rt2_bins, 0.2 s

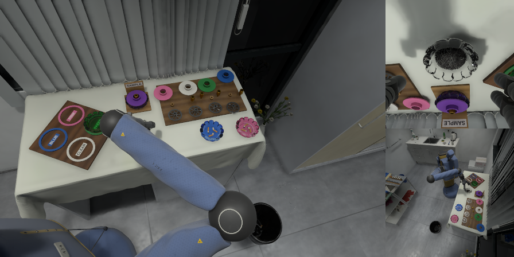R 684 83 1011, 39 32 -87, -63 78 0, 134, tips 0 -79 177, 15 78 178, -15 78 178. Base. Camera 361 -397 1908, 45 25 -86, 58 -81 7

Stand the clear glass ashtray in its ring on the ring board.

0 135 132 96 128 128 128 30 128 128 128 128 128 128 128 128 128 128 128 128
